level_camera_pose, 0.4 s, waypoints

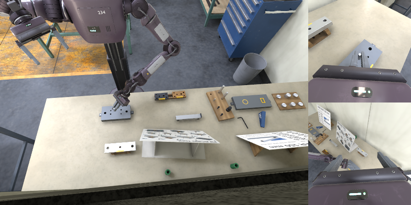R -389 445 452, 54 65 -52, -65 -6 -76, 110. L -259 971 473, -58 66 -49, -66 -2 75, 9. Base. Camera 1922, 1 88 48, 100 -2 0
R403611363554565448435494424110 L435743368442566451434498575009 B500500500

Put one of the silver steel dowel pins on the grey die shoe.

R403611363554565447435494424110 L425748366440563452438500578000
